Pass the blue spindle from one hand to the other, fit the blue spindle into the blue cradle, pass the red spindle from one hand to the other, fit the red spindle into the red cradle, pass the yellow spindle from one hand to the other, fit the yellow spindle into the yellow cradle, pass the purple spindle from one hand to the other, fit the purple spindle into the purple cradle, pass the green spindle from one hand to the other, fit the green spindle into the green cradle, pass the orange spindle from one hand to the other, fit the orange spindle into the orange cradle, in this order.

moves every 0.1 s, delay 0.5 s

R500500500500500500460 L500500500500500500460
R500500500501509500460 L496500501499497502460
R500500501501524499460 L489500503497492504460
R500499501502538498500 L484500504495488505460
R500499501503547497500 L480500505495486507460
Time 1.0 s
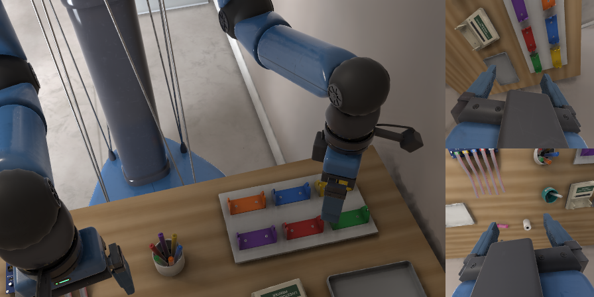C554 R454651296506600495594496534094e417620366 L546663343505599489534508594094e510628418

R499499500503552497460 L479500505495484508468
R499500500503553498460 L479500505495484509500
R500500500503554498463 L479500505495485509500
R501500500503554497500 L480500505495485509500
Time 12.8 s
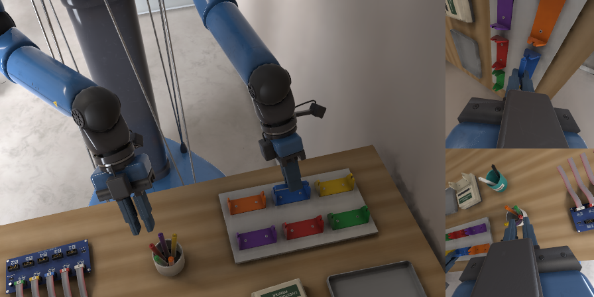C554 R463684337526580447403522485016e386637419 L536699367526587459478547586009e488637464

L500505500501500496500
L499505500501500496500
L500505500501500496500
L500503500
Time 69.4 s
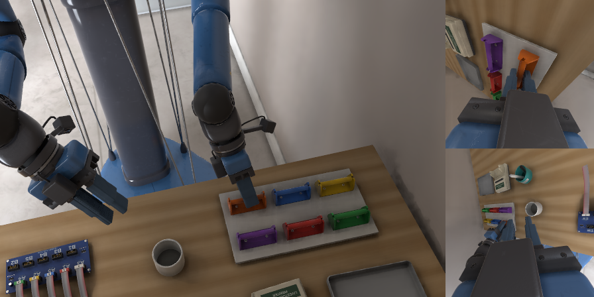C554 R456660333562576479422556471024e391638417 L513703362532586460481547586016e492637464

L491476511
L494483508
L497491504
hold
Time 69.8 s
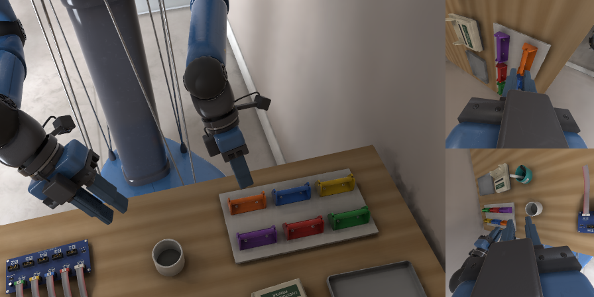C554 R456660333562576479422556471024e391638417 L509689367532586459481548586016e493637469

hold
hold
hold
hold
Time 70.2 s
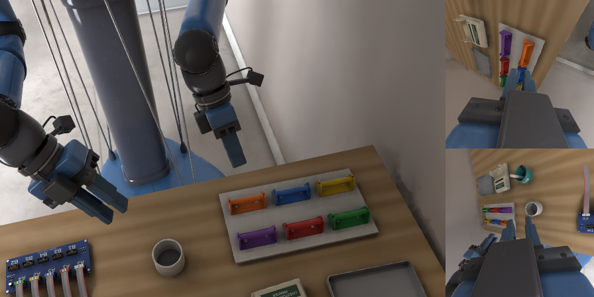C554 R456660333562576479422556471024e391638417 L506679371532586459481548586016e494636474

hold
hold
hold
hold
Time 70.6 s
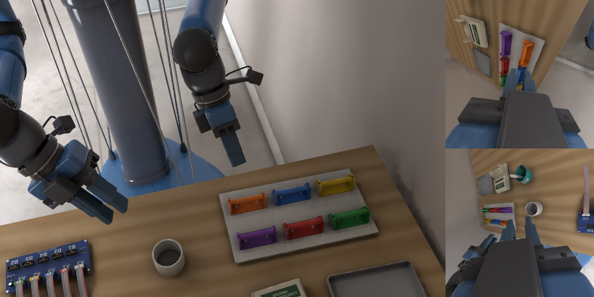C554 R456660333562576479422556471024e391638417 L506679371532586460481547586016e494636474

hold
hold
hold
hold
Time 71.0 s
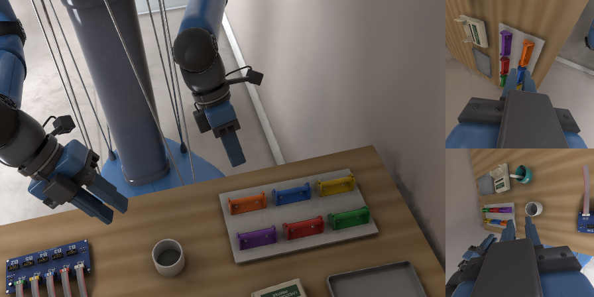C554 R456660333562576479422556471024e391638417 L506679371532586460481547586016e494636474

done
